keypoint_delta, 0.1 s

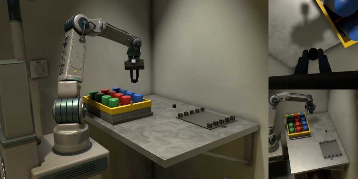R -5 265 1499, -1 97 26, -100 1 -5, 19. Base. Camera 413, -1 21 98, 100 3 0

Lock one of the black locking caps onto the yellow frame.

R451497492470501499508500496 B500500500
